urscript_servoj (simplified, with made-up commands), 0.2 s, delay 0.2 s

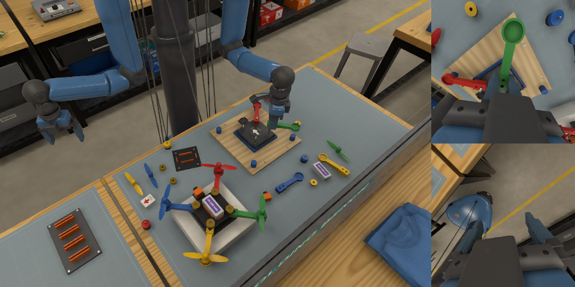R joints 67 -9 121 0 -112 -57, 191 -480 910, 0 0 -100, -17 -98 0, 94. L joints 13 -14 122 0 -108 52, 335 275 893, 0 0 -100, 91 -42 0, 21. Torso joints 748. Base. Camera 989 -162 1720, -59 19 -78, 30 95 0
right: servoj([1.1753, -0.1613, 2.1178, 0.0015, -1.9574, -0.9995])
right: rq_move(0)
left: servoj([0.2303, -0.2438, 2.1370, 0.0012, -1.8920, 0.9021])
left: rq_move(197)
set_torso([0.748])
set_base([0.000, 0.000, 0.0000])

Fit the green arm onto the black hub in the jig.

left: servoj([0.2305, -0.2458, 2.1109, 0.0010, -1.8639, 0.9028])
left: rq_move(255)
set_base([0.000, 0.000, 0.0001])
